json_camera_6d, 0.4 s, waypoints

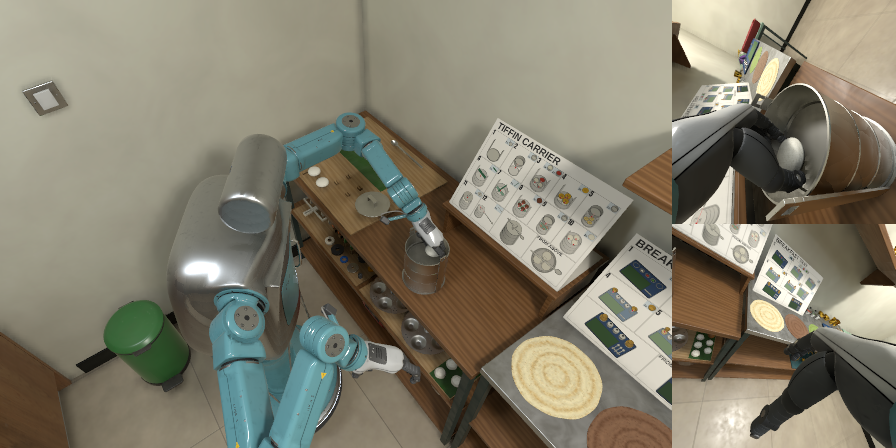R 101 313 906, 9 65 75, 100 -3 -9, 96, tips 15 -12 123, 21 106 124, 4 106 125. L 300 78 1325, 33 49 81, -56 -59 59, 30, tips 15 -15 124, 15 -76 125, 6 -44 68. Base. Camera 1947, -9 -65 -75
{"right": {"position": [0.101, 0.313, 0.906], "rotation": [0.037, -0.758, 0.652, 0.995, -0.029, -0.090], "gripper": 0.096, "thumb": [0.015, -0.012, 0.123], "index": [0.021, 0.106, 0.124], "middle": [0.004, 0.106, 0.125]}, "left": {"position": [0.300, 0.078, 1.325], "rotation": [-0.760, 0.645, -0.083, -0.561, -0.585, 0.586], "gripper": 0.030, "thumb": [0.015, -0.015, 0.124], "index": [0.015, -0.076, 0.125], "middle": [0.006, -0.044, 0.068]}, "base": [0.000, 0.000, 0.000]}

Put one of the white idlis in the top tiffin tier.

{"right": {"position": [0.101, 0.313, 0.906], "rotation": [0.037, -0.758, 0.652, 0.995, -0.029, -0.090], "gripper": 0.096, "thumb": [0.015, -0.012, 0.123], "index": [0.021, 0.106, 0.124], "middle": [0.004, 0.106, 0.125]}, "left": {"position": [0.298, 0.077, 1.325], "rotation": [-0.759, 0.645, -0.083, -0.561, -0.585, 0.586], "gripper": 0.015, "thumb": [0.014, -0.019, 0.124], "index": [0.016, -0.071, 0.125], "middle": [0.006, -0.044, 0.068]}, "base": [0.000, 0.000, 0.000]}
